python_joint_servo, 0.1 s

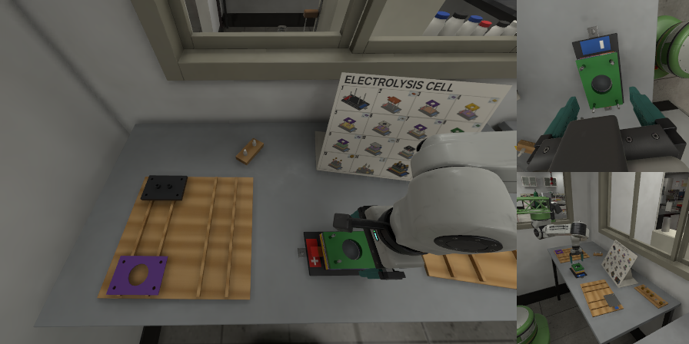R joints 63 103 -115 138 -100 65 -18, 580 -24 116, 0 -2 -100, -100 -4 0, 94. Torso joints 472. Base. Camera 510 197 529, 52 2 -85, 3 -100 0
arm.servo_j([1.099, 1.792, -1.999, 2.400, -1.742, 1.137, -0.322])
arm.gripper.move(0.094)
torso.move(0.472)
base.move(0.000, 0.000, 0.000)

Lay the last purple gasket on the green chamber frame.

arm.servo_j([0.982, 1.774, -1.959, 2.419, -1.729, 1.179, -0.186])
